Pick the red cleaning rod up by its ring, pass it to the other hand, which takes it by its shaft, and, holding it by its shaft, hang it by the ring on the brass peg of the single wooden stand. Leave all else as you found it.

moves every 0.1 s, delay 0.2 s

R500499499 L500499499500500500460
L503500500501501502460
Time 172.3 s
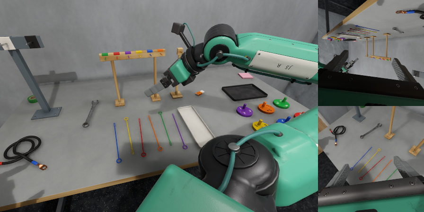C537 R497566362432566531541500591110e623545320 L407587291552535578422483560110e379624172

L507501503501502504460
L514502507502505509460
L522504512503508515477
R501499499 L530507517504511521500
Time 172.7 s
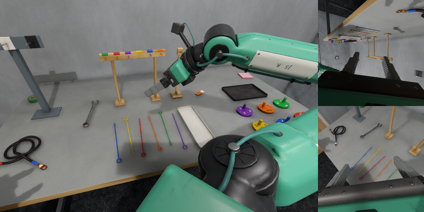C537 R497566362432566531541500591110e622545321 L408588292552536577423479561047e379624173

L535509520505514525500
L537509521506516527500
L537509520506516527500
L537509520506516527500
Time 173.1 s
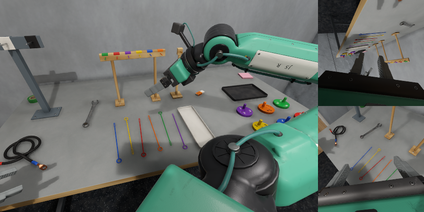C537 R497566362432566531541500591110e622545320 L421591299552548571445455570035e377621185

L536510520507516526500
L534510519507516526500
L534510518507516526500
L533509517507516526500
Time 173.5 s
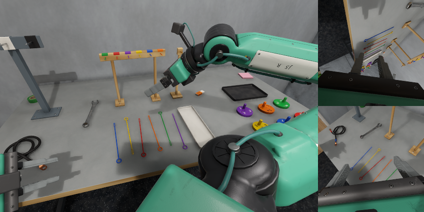C537 R497566362432566531541500591110e622545320 L436596309546561564485434573035e376615202

L533510517507517525500
L532509517507517525500
L532510516507517525500
L531510516507517526500
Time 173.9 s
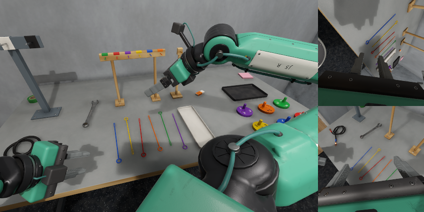C537 R497566362432566531541500591110e622545320 L450600317537570561528429565035e377608218

L530510516507517525500
L530510515507518525500
L529511515507518525500e515473534
L529511514507518525500
